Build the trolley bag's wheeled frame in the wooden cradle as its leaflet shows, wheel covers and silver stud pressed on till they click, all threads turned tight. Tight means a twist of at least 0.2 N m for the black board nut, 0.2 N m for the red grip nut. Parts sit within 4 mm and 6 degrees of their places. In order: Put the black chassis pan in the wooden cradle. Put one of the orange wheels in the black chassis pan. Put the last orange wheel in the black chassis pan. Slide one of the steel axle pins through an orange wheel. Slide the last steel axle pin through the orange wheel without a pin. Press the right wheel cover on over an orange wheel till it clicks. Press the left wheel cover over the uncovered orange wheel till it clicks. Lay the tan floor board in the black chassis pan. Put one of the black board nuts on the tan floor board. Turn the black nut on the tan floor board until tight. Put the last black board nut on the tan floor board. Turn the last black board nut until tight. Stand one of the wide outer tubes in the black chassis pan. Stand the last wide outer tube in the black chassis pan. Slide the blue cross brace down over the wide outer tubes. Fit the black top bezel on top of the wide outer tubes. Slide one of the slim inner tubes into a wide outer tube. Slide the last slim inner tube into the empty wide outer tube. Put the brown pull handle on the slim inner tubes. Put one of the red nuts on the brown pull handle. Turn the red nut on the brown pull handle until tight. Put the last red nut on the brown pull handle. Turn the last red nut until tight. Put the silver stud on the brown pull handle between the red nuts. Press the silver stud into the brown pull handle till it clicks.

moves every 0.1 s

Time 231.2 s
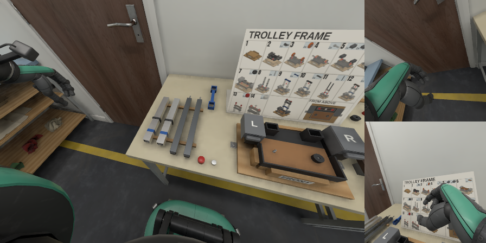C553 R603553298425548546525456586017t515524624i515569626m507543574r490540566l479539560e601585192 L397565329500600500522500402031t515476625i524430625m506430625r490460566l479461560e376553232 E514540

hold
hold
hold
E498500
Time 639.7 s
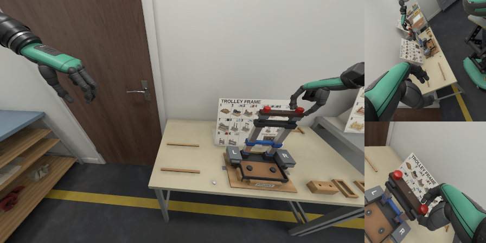C539 R614565349501600499462501593030t515524624i523569626m507570626r490540564l478539559e625528244 L424542330501600501400501491038t515480625i524427625m507426626r490460566l479461560e381544268 E505535

R501499501500443501500t500505500i501494500m500494500
R499500501500451501500t500505500
R498499501500490501500t500503499i499498499m500498499e495497509
R499500500500531500500t501511497i499493498m499494497r500500498l501500498
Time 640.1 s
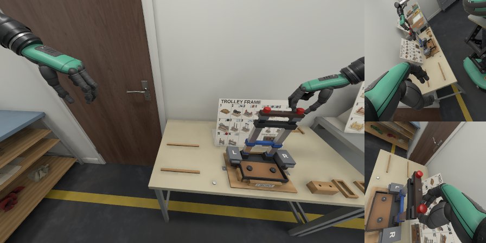C539 R614566349500600499419501559020t515529624i524564626m507564625r490541566l478539559e620527256 L424542330501600501400501491038t515480625i524427625m507426626r490460566l479461560e381544267 E505535

R500499497500553500500t501513497i499493498r500500497
R499498497501556501500t503515496i499491498m500493498l501501497
R498499499501555501500t503515496m500494498r500500497
R498499501501554500500t503513496r500500497l501500498e503495486
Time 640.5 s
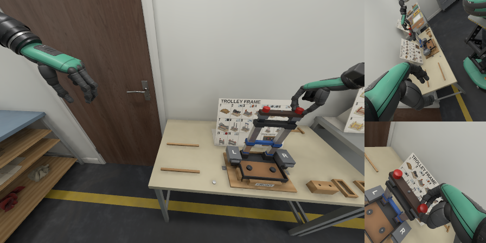C539 R614565349500600499480501598016t514532624i524563625m506561624r490541563l479540556e625527243 L424542330501600501400501491038t515480625i524427625m507426626r490460566l479461560e381544268 E505535

R498499502501554500500t503510497i499494498m500496498r500500497l500500498
R498499501500555500500t503507498i499495498m500497499r500500497l500500498
R499499501500557500500t503504499i499497499m500499500l500500498
R499499501500560499500t503504499r500501498l500501498e484479532
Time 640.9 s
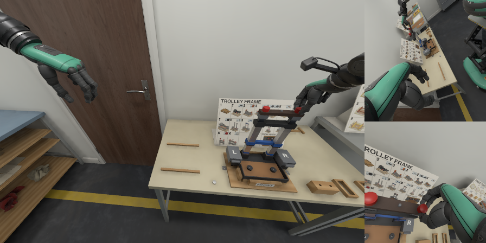C539 R614565349499600499552501585017t514531624i524563625m506562625r490540559l479540554e624523245 L424542330501600501400501491038t515480625i524427625m507426626r490460566l479461560e381544268 E505535

R499499501500561499500t501502500i500498500m500499500r500501500l500501500
R499499501500561499500t499501500i500499500m500499500r500500501l500500501e471478546
R499499501500548499500t499500500i500501500m500501500
R499499501499526498500t500499500i500502500
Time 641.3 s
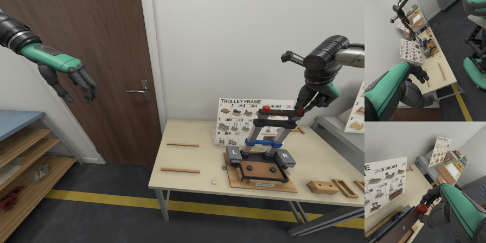C539 R613565349499600500597501524019t512530624i524564626m506563625r491541560l479540554e615516260 L425542330501600501400501491038t515480625i524427625m507426626r490460566l479461560e381544268 E505535

R500499500499509499500t501498500i500503500m500502500
Rt501497500i500503500m500503500
Rt501496500i500504500m500505500r500500502l500500502
Rt501496500m500505500
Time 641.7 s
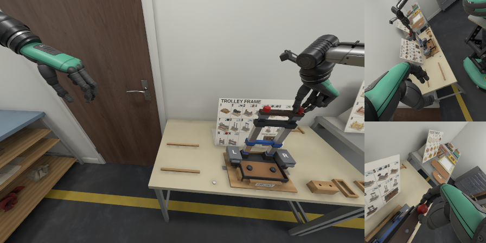C539 R613565349500600500599500516026t513526624i524568626m506566625r491541560l479540554e613515262 L424542330501600501400501491038t515480625i524427625m507426626r490460566l479461560e381544268 E505535

hold
Rt501499500i499501500r500500502l500500502
R500500499500489500500
R501500499500468500500r499500502l500500502
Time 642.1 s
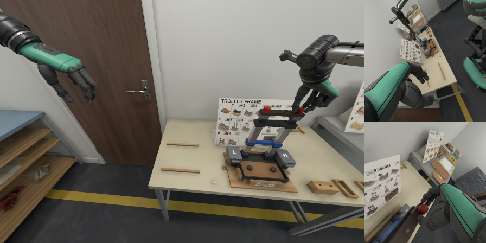C539 R613565349500600499598500521031t514524624i524570626m506570625r491541563l478540557e614515261 L425542330501600501400501491038t515480625i524427625m507426626r490460566l479461560e381544268 E505535

R501500498500449501500r499500502l500500502e527515459
R501500498501441501500r500500502
R501499498501440501500r500500502
R501500499501441500500l501499501e515519468
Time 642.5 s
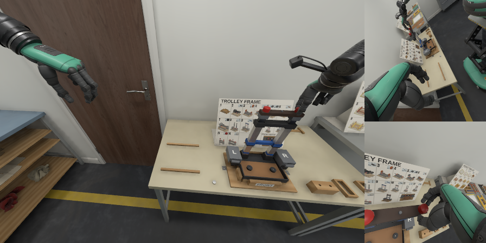C539 R613565349500600499558501582031t515524624i523570626m506570625r490541565l478540559e623523246 L424542330501600501400501491038t515480625i524427625m507426626r490460566l479461560e381544268 E505535

R500499500501443500500
R500499501501446500500
R501499500501447501500
R502499500501447501500
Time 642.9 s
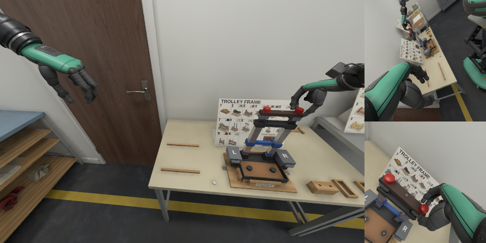C539 R614566349501600499485501599031t515524624i523570626m506570625r490540566l479539560e626527242 L425542330501600501400501491038t515480625i524427625m507426626r490460566l479461560e381544268 E505535

R501499501501446501500t500501500i500498500m500498500
R500499501500444501500t500505500i500495500m500495500e485495538
R500499501500444501500i500495500m500495500
R499499501500477501500t500504500i500495500m500495500
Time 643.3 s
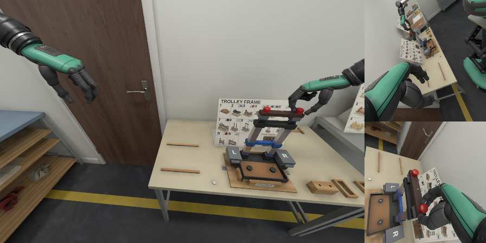C539 R614565349500600500421501561023t515528624i523566626m506566625r490540566l479539560e620526255 L425542330501600501400501491038t515480625i524427625m507426626r490460566l479461560e381544268 E505535

R499500500500521500500i500498500m500499500
R500500498500550500500t501510497i500494498m500496498r500500498l500500498e518499457
R500499497501556500500t502518494i499491497m499492496r500500497
R499499498501555501500r500500497l501500497
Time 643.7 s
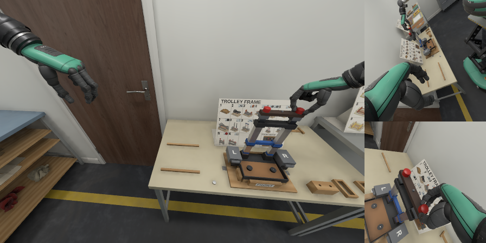C539 R614566349500600499457501590017t514531623i524563625m506564625r490540564l479539558e624526245 L424542330501600501400501491038t515480625i524427625m507426626r490460566l479461560e381544268 E505535

R498499501501553500500m500492497r500500497
R498499502501553500500t503513497r500500497l501501497
R499499501500554500500m500493498r500500497
R499499500500557500500t502511497i499493498r500500497l500500498e491482518
